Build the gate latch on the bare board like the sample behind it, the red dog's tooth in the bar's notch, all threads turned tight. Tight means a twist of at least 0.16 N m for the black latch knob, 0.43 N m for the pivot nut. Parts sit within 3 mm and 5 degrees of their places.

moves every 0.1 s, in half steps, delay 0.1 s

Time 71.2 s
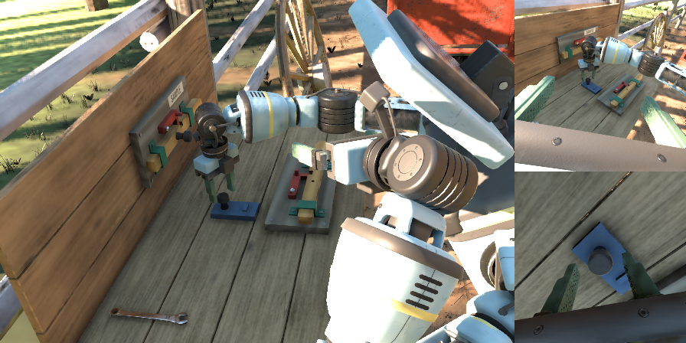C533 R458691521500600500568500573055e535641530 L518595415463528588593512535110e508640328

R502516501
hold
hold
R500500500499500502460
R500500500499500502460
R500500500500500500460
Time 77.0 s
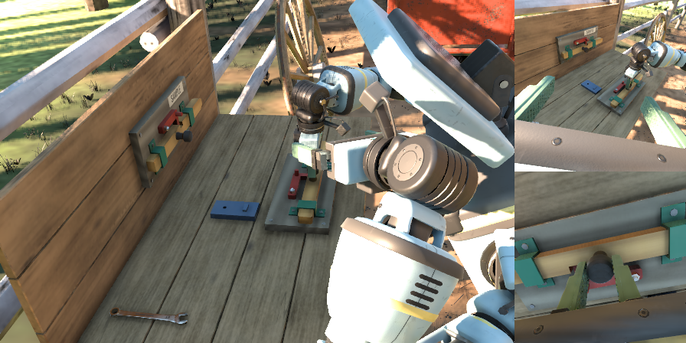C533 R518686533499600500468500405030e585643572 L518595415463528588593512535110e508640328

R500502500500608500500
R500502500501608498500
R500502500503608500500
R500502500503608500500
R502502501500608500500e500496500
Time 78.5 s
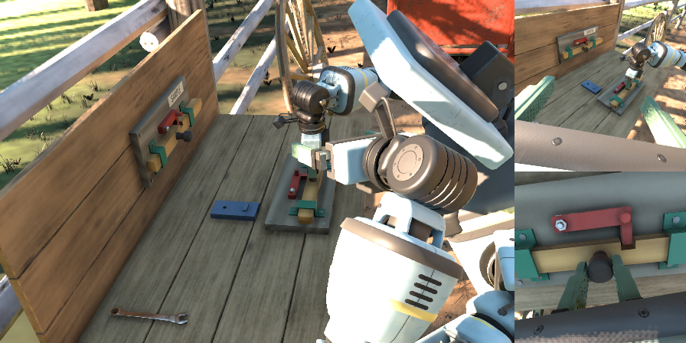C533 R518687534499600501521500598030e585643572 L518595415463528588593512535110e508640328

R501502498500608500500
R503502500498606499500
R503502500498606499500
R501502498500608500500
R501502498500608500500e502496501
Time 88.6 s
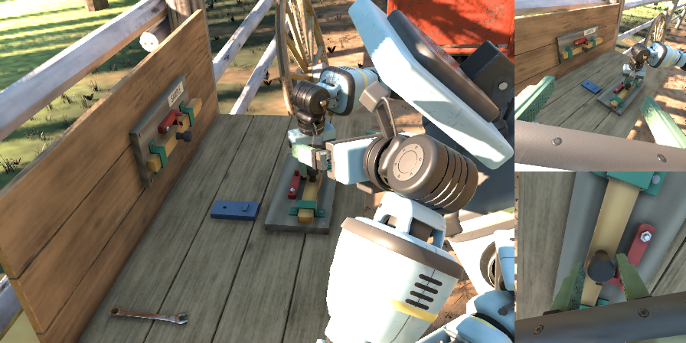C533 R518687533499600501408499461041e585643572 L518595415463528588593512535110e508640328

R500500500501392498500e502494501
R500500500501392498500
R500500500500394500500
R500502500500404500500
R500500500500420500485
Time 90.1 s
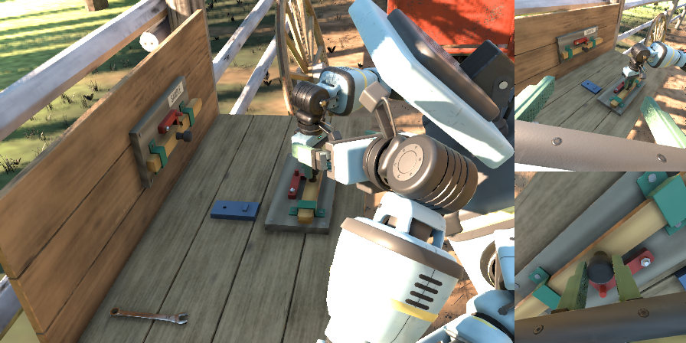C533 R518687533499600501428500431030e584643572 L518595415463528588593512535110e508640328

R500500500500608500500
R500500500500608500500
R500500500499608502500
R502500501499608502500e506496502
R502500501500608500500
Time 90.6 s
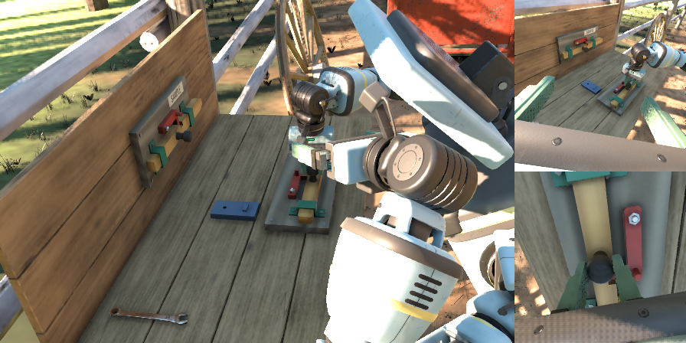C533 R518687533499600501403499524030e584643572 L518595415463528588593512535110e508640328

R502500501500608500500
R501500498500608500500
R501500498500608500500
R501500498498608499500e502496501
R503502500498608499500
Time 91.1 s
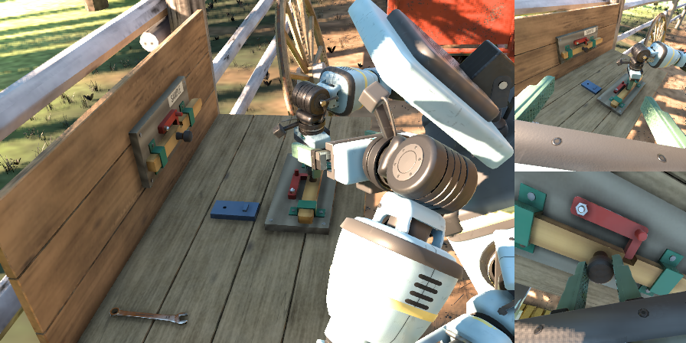C533 R518687534499600501470499595030e585643572 L518595415463528588593512535110e508640328

R503502500500608500500
R501502498500608500500
R501502498498608499500
R501502498500608497500e496498499
R501502498501608498500
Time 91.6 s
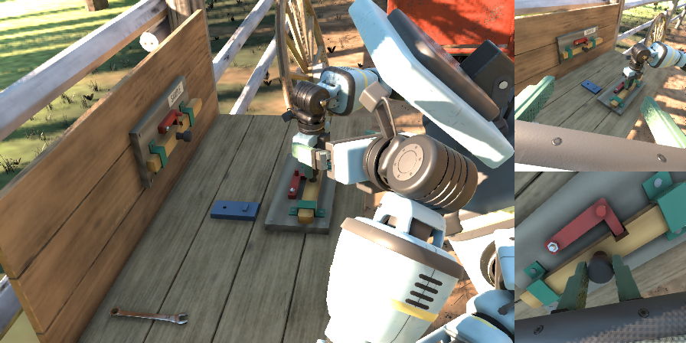C533 R518687534498600500565501576030e585643572 L518595415463528588593512535110e508640328

R501500498500608500500
R501500498500608500500
R501500498500606500500e500496500
R501500498500596500500
R501500498500582500500
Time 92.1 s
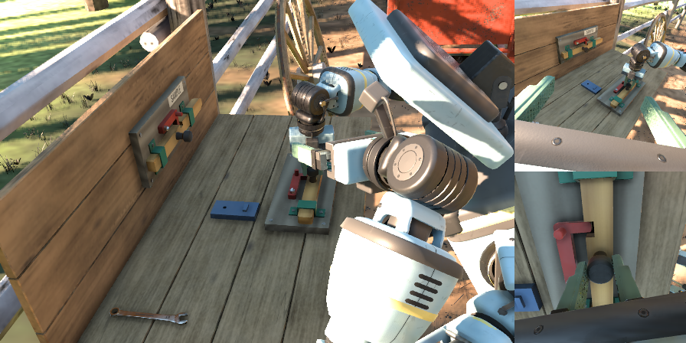C533 R518687533499600501599501485030e584643572 L518595415463529588593512535110e508640328

R500500500498548499500
R500500500498518499500
hold
hold
R502500501500500500511
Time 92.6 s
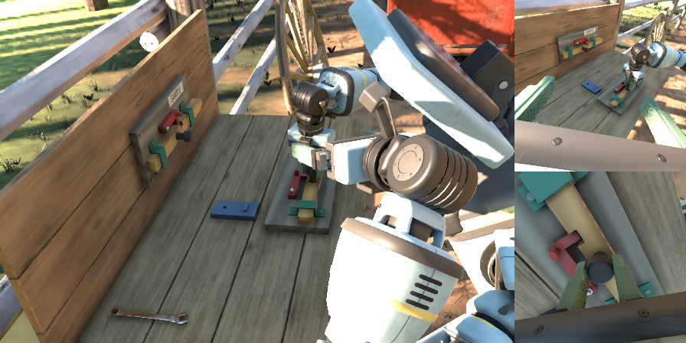C533 R518687533500600500586501448030e584643572 L518595415463528588593512535110e508640328

R502500501500498500500
R500500500500470500500
R500500500500434500500
R500500500500410500500
R500500500500398500500e502494501
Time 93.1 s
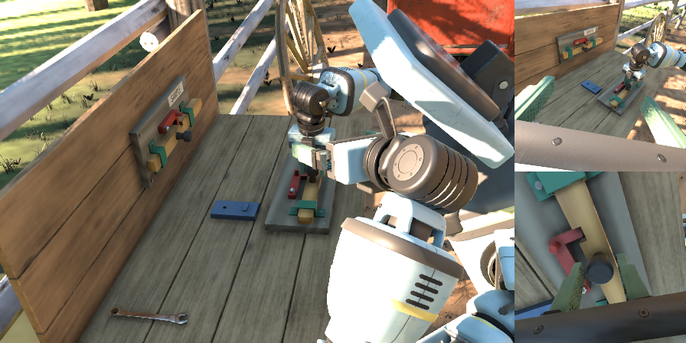C533 R518687533500600500595501470041e584643572 L518595415463528588593512535110e508640328

R500500500500394500500
R500500500500392500500
R500500500500392500500
R500500500500392500500
R500500500500392500500e500496500
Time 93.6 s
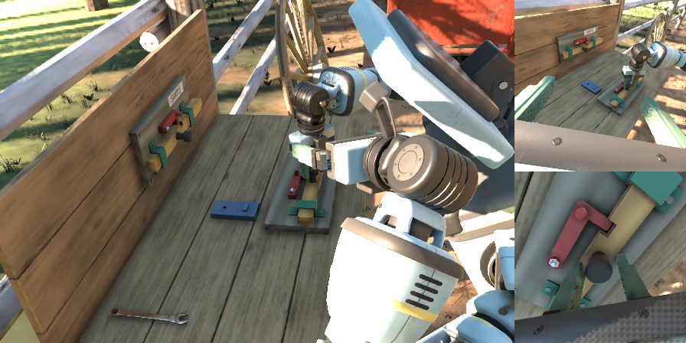C533 R518687534499600500571500571041e585643572 L518595415463528588593512535110e508640328

R500500500500392500500
R500500500500392500500
R500500500500392500500
R498500499500392500500e502496501
R500500500500392500500
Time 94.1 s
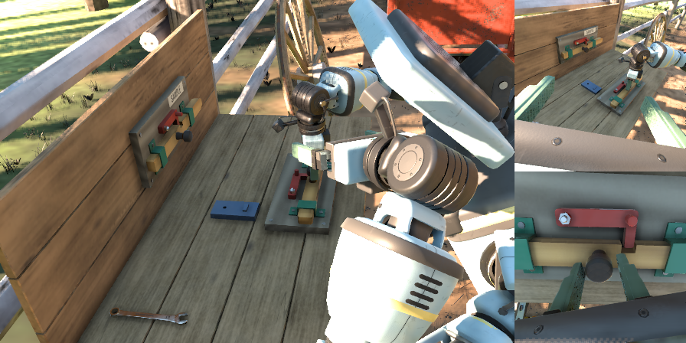C533 R518687533499600500487499599041e585643572 L518595415463528588593512535110e508640328

R500500500500392500500
R500500500500392500500
R500500500500392500500
R500500500500392500500e500496500
R500500500500392500500
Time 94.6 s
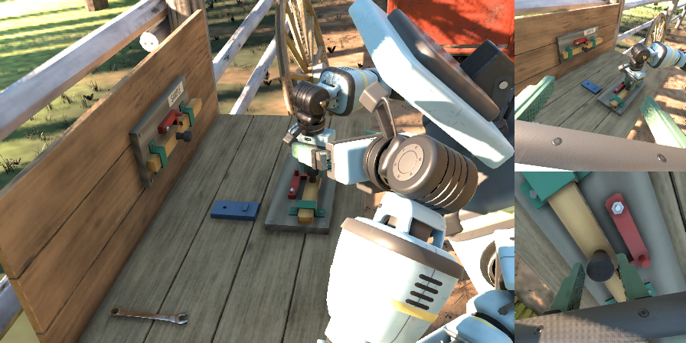C533 R518687533499600500409499541041e585643572 L518595415463528588593512535110e508640328

R500500500500392500500
R500500500500392500500
R500500500500392500500
R500500500501392498500e502494501
R500500500501392498500
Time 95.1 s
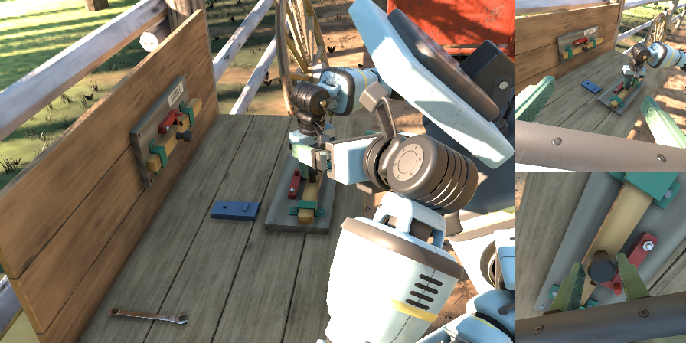C533 R518687533499600500417499444041e585643572 L518595415463528588593512535110e508640328

R498500499500392500500
R500502500500394500500
R500500500500404500500
R500500500500418500485
R500500500500450500500
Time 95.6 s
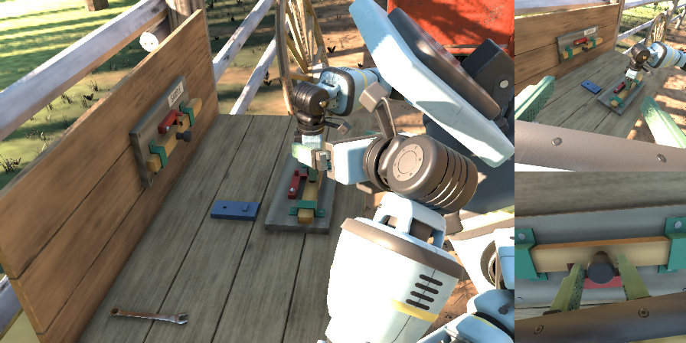C533 R518687533499600500500500400041e584643572 L518595415463528588593512535110e508640328

R500500503500488500500
R500500503500532500500e503492502
R500500500500566500500
R500500500500590500500
R500500500500602500500
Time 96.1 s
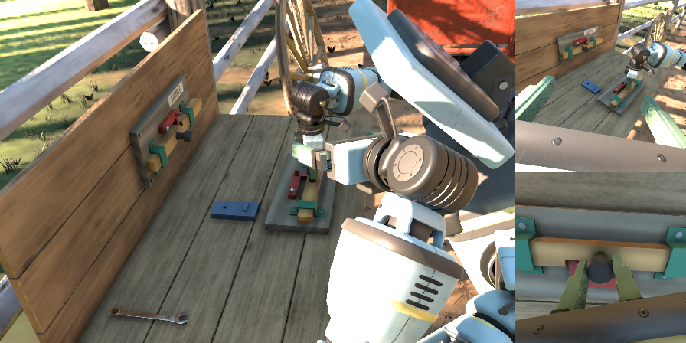C533 R518687533499600500498500400030e585642572 L518595415463528588593512535110e508640328

R500500500500606500500
R500500500500608500500
R500500500500608500500e502496501
R500500500500608500500
R502500501500608500500
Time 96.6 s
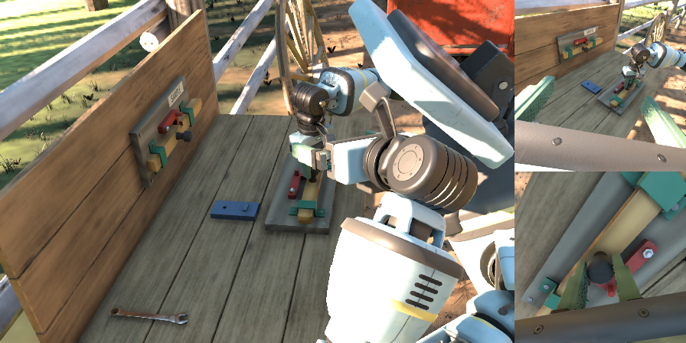C533 R518687533499600500415500447030e584643572 L518595415463528588593512535110e508640328

R500500500500608500500
R500500500500608500500
R500500500500608500500e502496501
R501500498500608500500
R503500500500608500500
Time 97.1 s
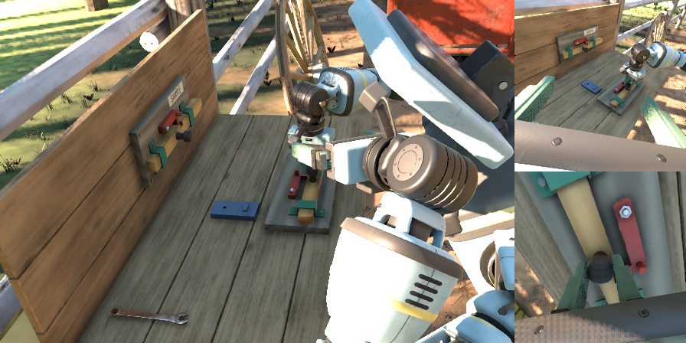C533 R518687534499600500410499544030e584643572 L518595415463528588593512535110e508640328

R503500500500608500500
R503500500500608500500
R503500500500606500500e500496500
R503500500500606500500
R503500500498608499500
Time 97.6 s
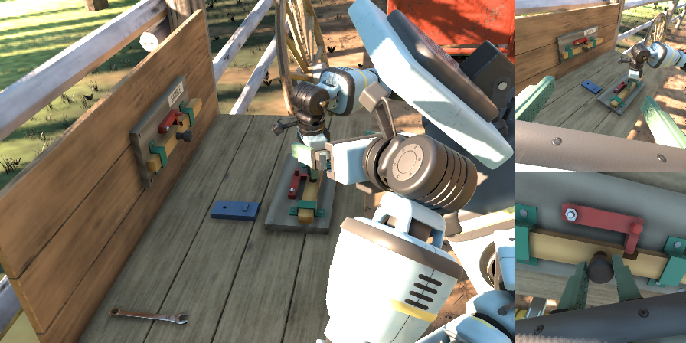C533 R518687534499600501490499599030e585643572 L518595415463528588593512535110e508640328

R501500498498608499500
R501500498500608497500
R501500498501608498500e496496499
R503500500500608500500
R503500500500608500500
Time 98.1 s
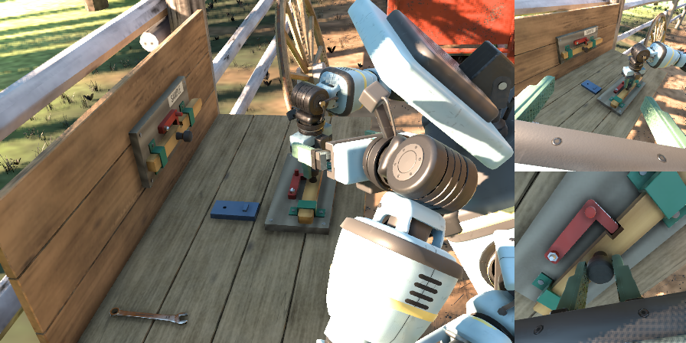C533 R518688534499600501585500553030e585643572 L518595415463529588593512535110e508640328

R501500498500608500500
R501500498498606499500
R501500498500596500500e500496500
R501500498500580500500
R501500498500548500500
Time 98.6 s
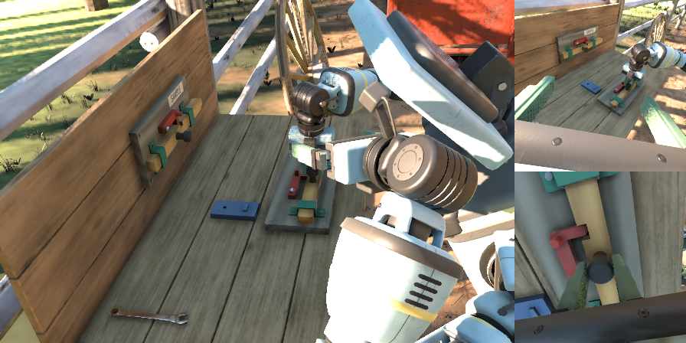C533 R518688534499600501592501462030e585643572 L518595415463528588593512535110e508640328

hold
hold
hold
R500500500498502499511
R500500500498498499500
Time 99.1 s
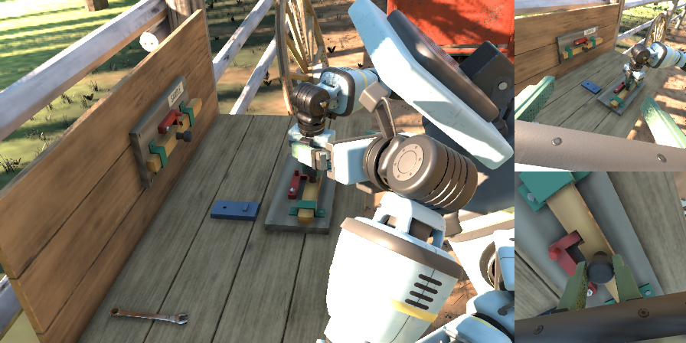C533 R518688533499600501586501449030e585643572 L518595415463528588593512535110e508640328

R500500500500470500500
R500500500500436500500
R500500500500412500500
R500500500500400500500e500494500
R500500500502396501500
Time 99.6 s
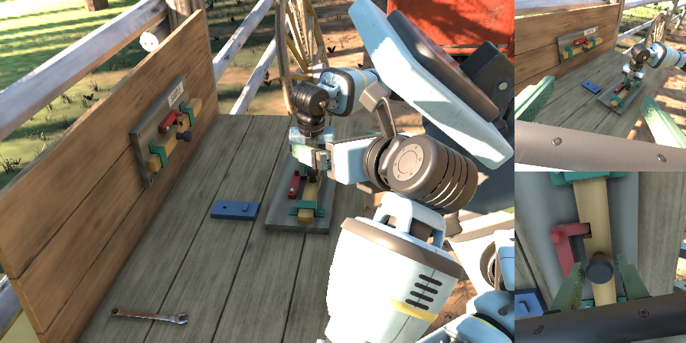C533 R518688533499600500600500507041e585643572 L518595415463528588593512535110e508640328

R500498500502396501500
R500500500500394500500
R500500500501394498500
R500500500501394498500
R500500500500394500500e502494501
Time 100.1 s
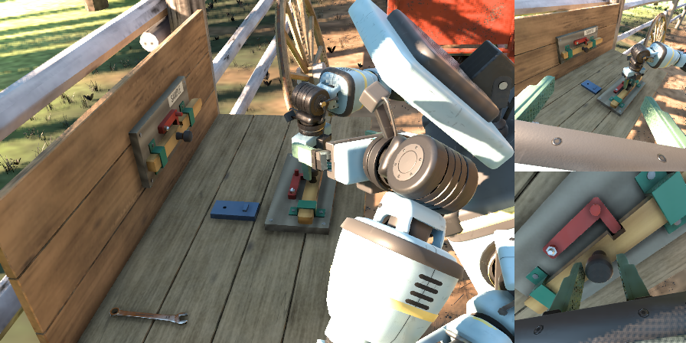C533 R518688533499600501557500582041e584643572 L518595415463528588593512535110e508640328

R499500502500396500500
R502498501500396500500
R500498500500394500500
R500500500500394500500
R500502500500394500500e498496499
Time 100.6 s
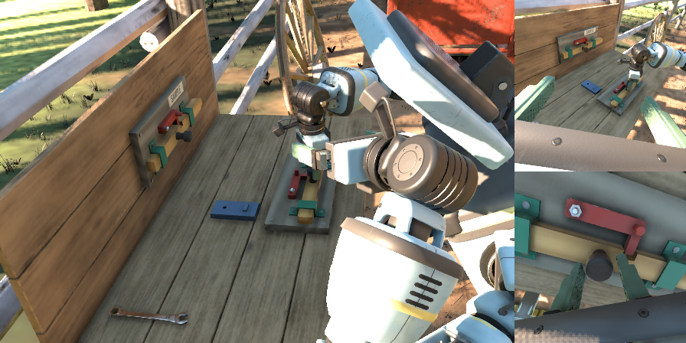C533 R518687534499600501462499593041e585643572 L518595415463528588593512535110e508640328

R500500500500394500500
R500500500500394500500
R500500500501396498500
R500500500501406498500
R500500500500420500485e498494499
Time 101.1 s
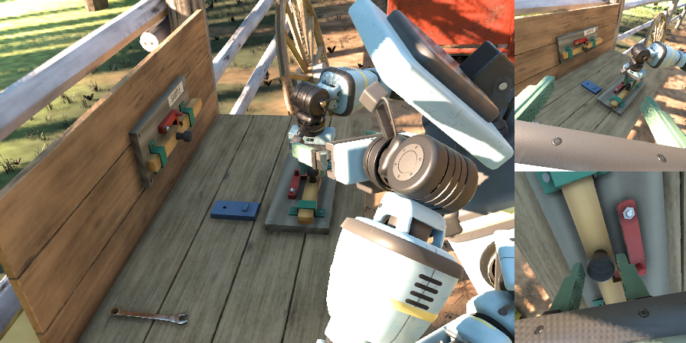C533 R518687533499600501402499520041e585643572 L518595415463528588593512535110e508640328

R500500500500452500500
R500500500500488500500
R501500498498532499500
R501500498498568499500
R500500500500590500500
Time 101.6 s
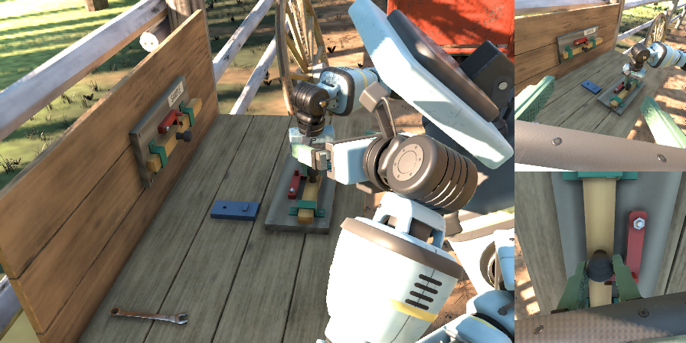C533 R518687533499600500401499516030e584643572 L518595415463528588593512535110e508640328

R502500501500604500500
R500500500500608500500
R500500500500610500500e502494501
R500500500502610501500
R500500500502610501500
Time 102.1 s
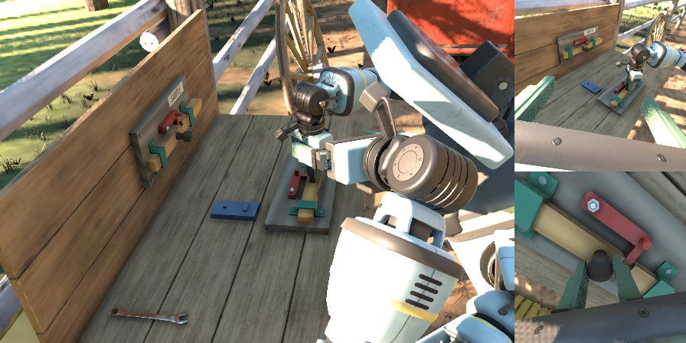C533 R518687533500600500451500587030e584643572 L518595415463528588593512535110e508640328

R500500500502610501500
R499500502500610500500
R500500500500610500500
R500500500503608500500e502494501
R500500500501608498500
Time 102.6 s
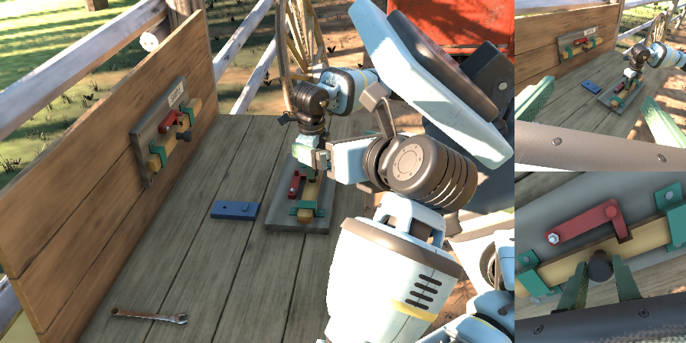C533 R518688533499600500550501587030e585644572 L518595415463529588593512535110e508640328

R500500500500608500500
R502500501500598500500
R502500501500584500500
R500500500500566500500
R500500500500552500500
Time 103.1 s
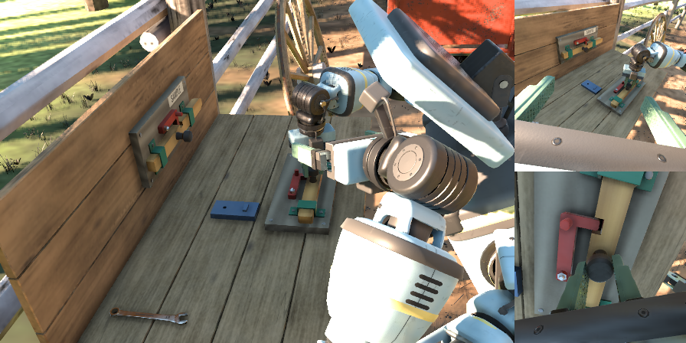C533 R518688534499600500599501516030e585643572 L518595415463528588593512535110e508640328

R500500500500544500500
R501500498500540500500e502494501
R503500500500526500500
hold
hold
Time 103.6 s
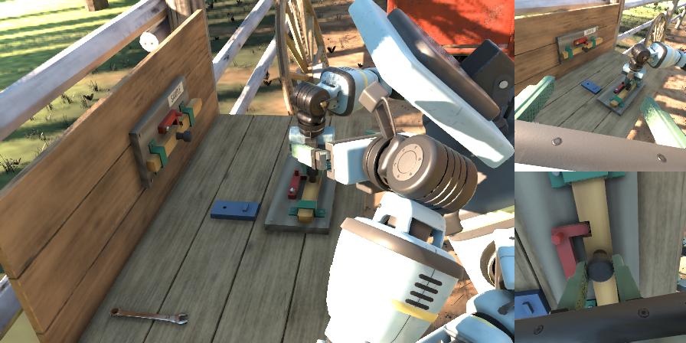C533 R518688534498600501599502484030e585643572 L518595415463528588593512535110e508640328

R501500498
R501500496
hold
R501500496
R501500496
hold
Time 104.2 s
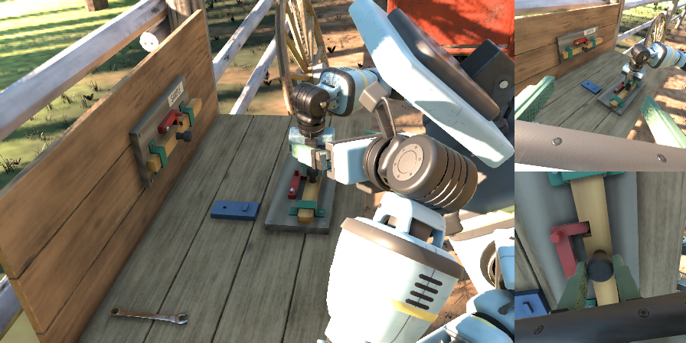C533 R518688533499600501599501484030e584643572 L518595415463528588593512535110e508640328

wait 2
R502500501
R502500504
hold
R502500504
hold
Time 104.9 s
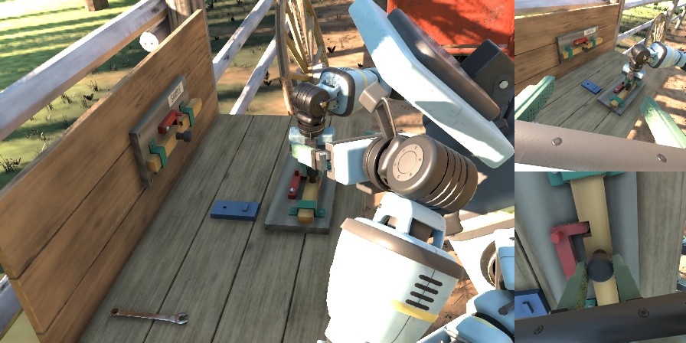C533 R518688533499600501599501484030e585643572 L518595415463528588593512535110e508640328

hold
hold
R502500501500502497516
hold
R500500500500500500500
hold
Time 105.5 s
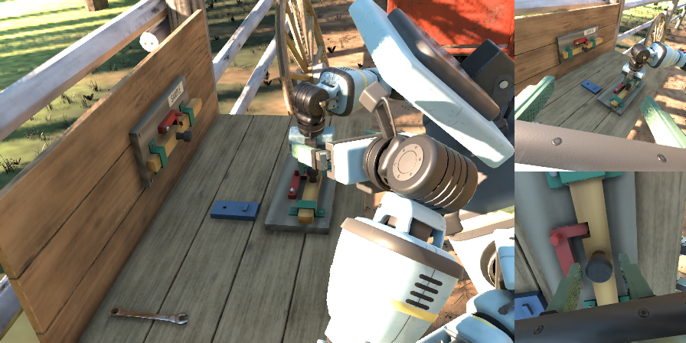C533 R518688533500600500599501484046e585643572 L518595415463528588593512535110e508640328

R500486500
R499464502
R487452511504484508500
R470458525509460519500
R455472539515442528500
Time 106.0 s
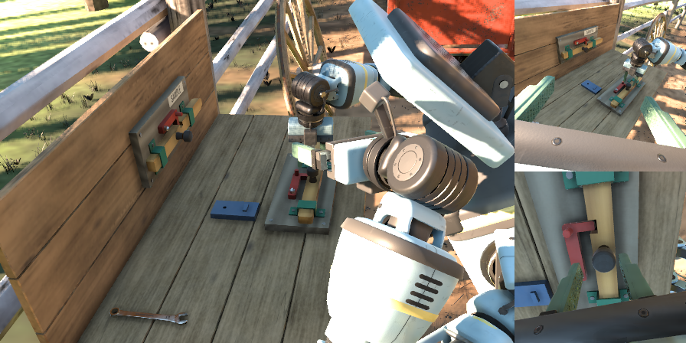C533 R516680535495600502600505493046e584641572 L518595415463528588593512535110e508640328

R443484548523430533500
R438490552530426534500
R437494553535426530500
R433496556541428529500e521500505
R430498560545432530500e521500505
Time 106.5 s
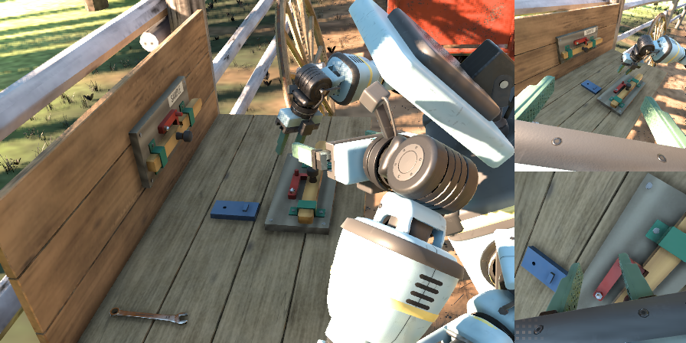C533 R500676548462592513578524558046e589641574 L518595415463528588593512535110e508640328

R427498564549436528500e515504503
R425498567550442523500
R431496562542456517500
R446498548526474511500
R466498530513488507500
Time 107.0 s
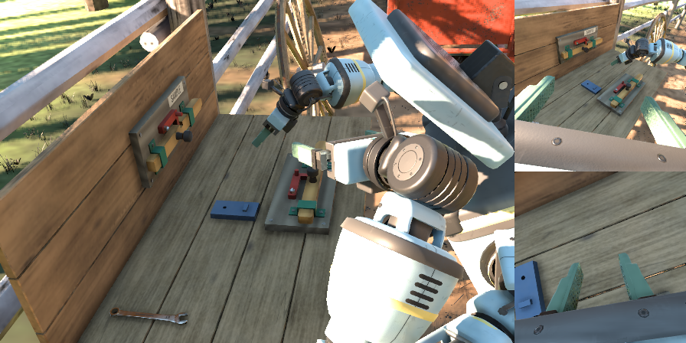C533 R482675565436574521535502594046e591642574 L518595415463528588593512535110e508640328

R485500514505496503500
hold
hold
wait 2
B500502500
B500507500
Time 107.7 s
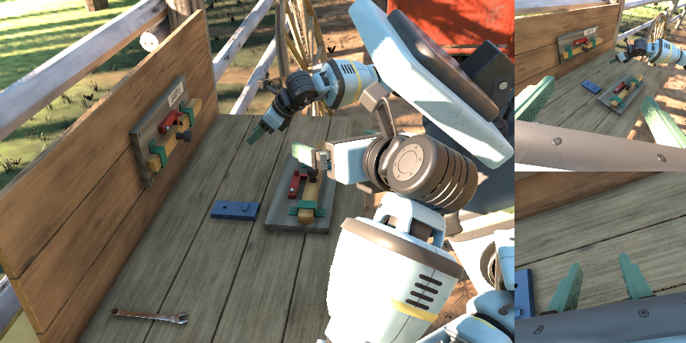C533 R479675568434572522531500595046e590643574 L518595415463528588593512535110e508640328

B500514500
B500520500
B499526500
B499530500
B499533500
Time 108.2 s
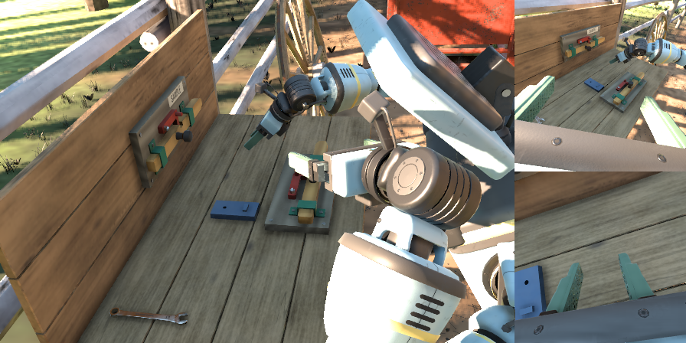C533 R477675558434572522531500595046e587643562 L516595405463529588593512535110e505640317

B500534500
B500532500
B499530500
B499526500
B500520500
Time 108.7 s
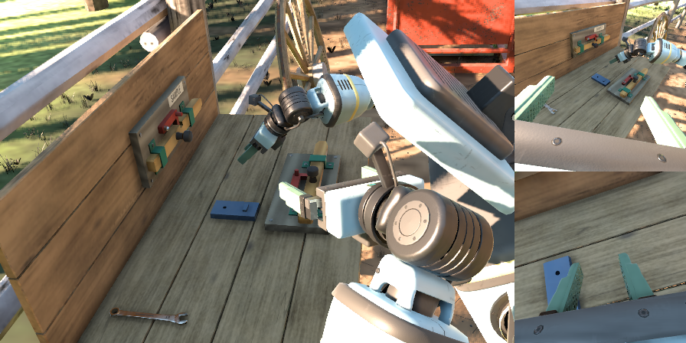C533 R473675542434572522531500595046e584643548 L512595389463528588593512535110e502640303

B500514500
B500507500
hold
hold
hold
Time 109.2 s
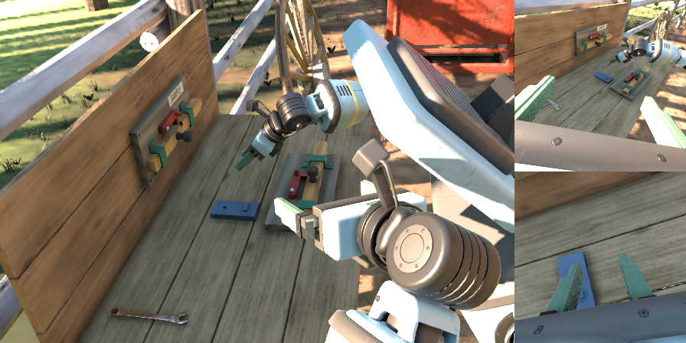C533 R472675536434572522532500595046e583643542 L511595382463528588593512535110e501640296

hold
hold
hold
hold
R487506471500500500486
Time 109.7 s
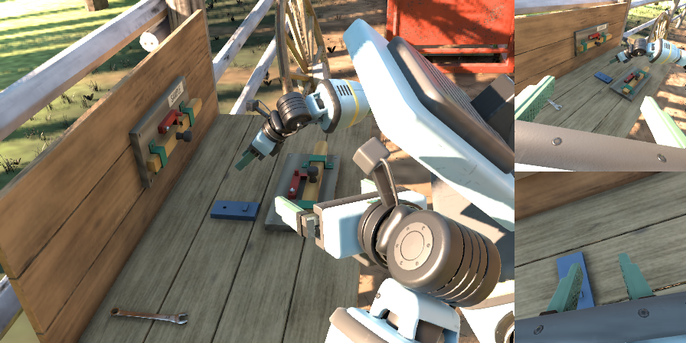C533 R472675536434572522531500595046e583643542 L511595383463528588593512535110e501640296

R473510439
R462512412501498498500
R457512398500498497500
R456514390500496497500e423508467
R456512390500496497500e424504463
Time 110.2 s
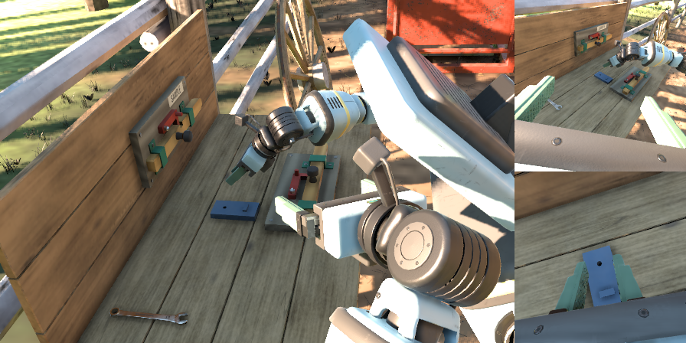C533 R464678519435573521530499595032e571645538 L511595383463529588593512535110e501640296

R456510390500496497500e419504455
R455510391500496497500e421508449
R455510391498496496500e423506443
R456512390498494496500e425504436
R456512390500494497500e428504432
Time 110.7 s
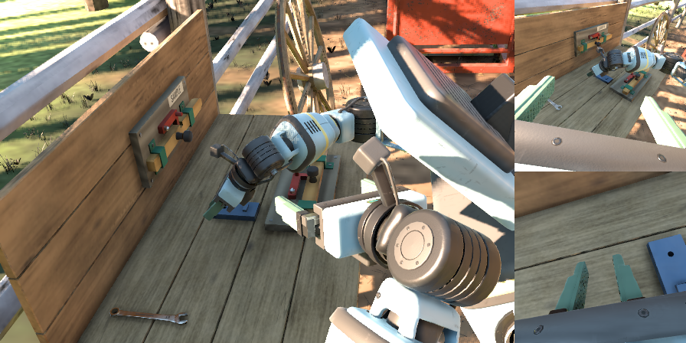C533 R452681489436575518527499596032e549647524 L511595383463529588593512535110e501639296

R456512390500494497500e431504424
R455514391498494496500e436504417
R455516391498494496500e443502415
R454524393500494497500
R452526395500494497500
